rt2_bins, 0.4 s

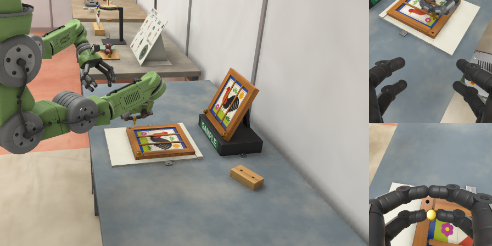R 540 149 884, 6 70 -71, 100 -9 0, 0, tips 18 -9 130, 18 4 130, -18 15 130, -18 -13 131. L 494 337 945, 18 -68 -71, -97 -26 0, 70, tips 18 43 145, 18 -43 145, -18 -43 145, -18 42 146. Base. Camera -26 -1060 1510, 50 75 -44, 85 -53 7

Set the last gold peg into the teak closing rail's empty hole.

0 124 135 117 129 127 149 255 128 128 128 128 128 128 128 128 128 128 128 128 128 128 128 128 128 128 114 128 128 128 128 128 128 128 128 128 128 128 128 128 128 128
